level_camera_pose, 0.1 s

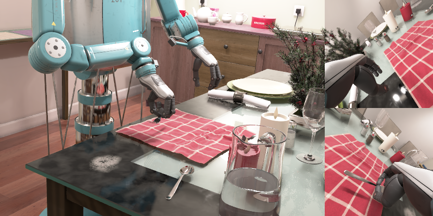R 22 431 1239, 0 100 0, 73 0 -69, 0, tips 16 37 107, 20 51 108, 6 44 69. L 173 376 1481, 0 100 -1, -82 0 58, 38, tips 15 -20 124, 21 -73 126, 4 -73 125. Base. Camera 490, 2 30 95, 100 -6 0
R506608560500600500573500431000t500500500i500500500m500500500 L543594620500600499418500558038t500500500i500500500m500500500 B500500500

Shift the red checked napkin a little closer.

R508608571500600500572500431000t503503499i500496498 L543594620500600500418500558038
